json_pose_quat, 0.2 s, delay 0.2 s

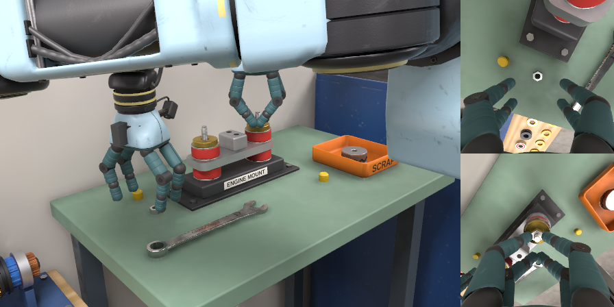R 480 -49 114, 0 0 -100, -71 -70 0, 12, tips 18 -14 130, 19 14 131, -19 6 130, -19 -7 130. L 482 182 41, 0 -1 -100, -93 -36 0, 66, tips 18 42 130, 19 -41 131, -19 -41 131, -19 41 131. Base. Camera -119 495 346, 73 -59 -35, -64 -77 -4
{"right": {"position": [0.480, -0.049, 0.114], "rotation": [0.001, 0.923, -0.385, 0.001], "gripper": 0.012, "thumb": [0.018, -0.014, 0.130], "index": [0.019, 0.014, 0.131], "middle": [-0.019, 0.006, 0.130], "ring": [-0.019, -0.007, 0.130]}, "left": {"position": [0.482, 0.182, 0.041], "rotation": [0.001, 0.825, -0.566, 0.003], "gripper": 0.066, "thumb": [0.018, 0.042, 0.130], "index": [0.019, -0.041, 0.131], "middle": [-0.019, -0.041, 0.131], "ring": [-0.019, 0.041, 0.131]}, "base": [0.000, 0.000, 0.000]}

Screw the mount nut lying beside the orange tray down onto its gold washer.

{"right": {"position": [0.498, -0.045, 0.113], "rotation": [-0.001, 0.633, -0.774, 0.000], "gripper": 0.000, "thumb": [0.019, -0.010, 0.130], "index": [0.019, 0.007, 0.128], "middle": [-0.019, 0.001, 0.128], "ring": [-0.019, -0.002, 0.128]}, "left": {"gripper": 0.067, "thumb": [0.019, 0.042, 0.130], "middle": [-0.019, -0.042, 0.131], "ring": [-0.019, 0.042, 0.131]}}
